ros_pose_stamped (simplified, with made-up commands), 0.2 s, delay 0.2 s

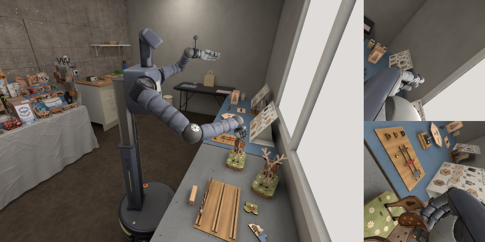R 666 -90 168, 40 -5 -91, 15 99 1, 3, tips 17 40 122, 22 60 124, 4 56 121, -12 66 122, -28 67 109. L 514 292 669, 96 -25 -14, -25 -97 0, 96, tips 15 12 123, 21 -106 124, 4 -106 125, -13 -107 122, -28 -104 102. Base. Camera 300 -1036 744, -2 90 -43, 100 4 3
right_pose: {position: {x: 0.6663, y: -0.0899, z: 0.1680}, orientation: {x: 0.077, y: 0.975, z: -0.012, w: 0.209}}
right_gripper: {position: 0.0026}
right_thumb: {thumb_x: 0.0174, thumb_y: 0.0403, thumb_z: 0.1223}
right_index: {index_x: 0.0216, index_y: 0.0596, index_z: 0.1238}
right_middle: {middle_x: 0.0038, middle_y: 0.0562, middle_z: 0.1215}
right_ring: {ring_x: -0.0124, ring_y: 0.0657, ring_z: 0.1217}
right_little: {little_x: -0.0279, little_y: 0.0672, little_z: 0.1090}
left_pose: {position: {x: 0.5137, y: 0.2915, z: 0.6689}, orientation: {x: 0.749, y: -0.094, z: 0.651, w: 0.084}}
left_gripper: {position: 0.0960}
left_thumb: {thumb_x: 0.0150, thumb_y: 0.0120, thumb_z: 0.1231}
left_index: {index_x: 0.0211, index_y: -0.1057, index_z: 0.1242}
left_middle: {middle_x: 0.0040, middle_y: -0.1062, middle_z: 0.1253}
left_ring: {ring_x: -0.0125, ring_y: -0.1069, ring_z: 0.1216}
left_little: {little_x: -0.0281, little_y: -0.1044, little_z: 0.1022}
base: {forward: 0.0000, left: 0.0000, turn_left: 0.000}

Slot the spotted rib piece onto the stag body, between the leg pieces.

right_pose: {position: {x: 0.6698, y: -0.0894, z: 0.1868}, orientation: {x: 0.117, y: 0.977, z: -0.017, w: 0.177}}
right_gripper: {position: 0.0052}
right_thumb: {thumb_x: 0.0174, thumb_y: 0.0393, thumb_z: 0.1217}
right_index: {index_x: 0.0216, index_y: 0.0604, index_z: 0.1236}
right_middle: {middle_x: 0.0038, middle_y: 0.0571, middle_z: 0.1212}
right_ring: {ring_x: -0.0125, ring_y: 0.0655, ring_z: 0.1217}
right_little: {little_x: -0.0279, little_y: 0.0671, little_z: 0.1090}
left_pose: {position: {x: 0.5142, y: 0.2915, z: 0.6690}, orientation: {x: 0.749, y: -0.094, z: 0.651, w: 0.084}}
